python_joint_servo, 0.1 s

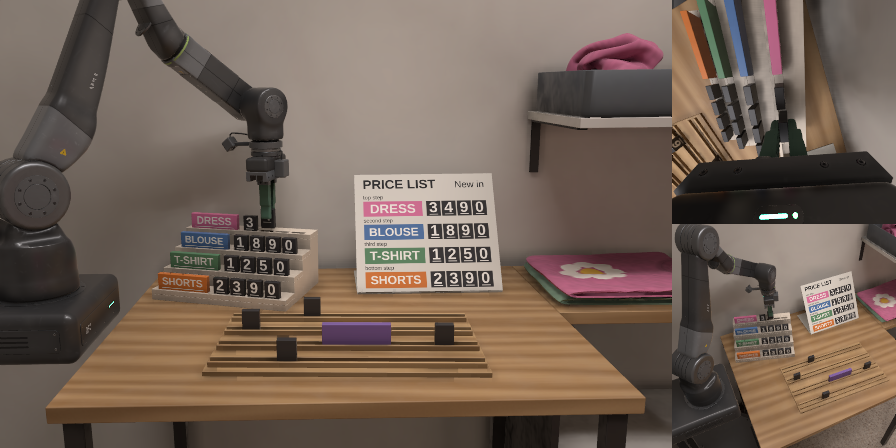R joints -39 34 92 0 55 -123, 460 241 959, 0 0 -100, 31 95 0, 11. Torso joints 465. Base. Camera 572 -1167 1225, 2 98 -20, 100 -3 -1
arm.servo_j([-0.681, 0.585, 1.601, 0.000, 0.952, -2.142])
arm.gripper.move(0.011)
torso.move(0.465)
base.move(0.000, 0.000, 0.000)

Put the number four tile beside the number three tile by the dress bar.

arm.servo_j([-0.677, 0.585, 1.604, 0.000, 0.949, -2.145])
arm.gripper.move(0.000)
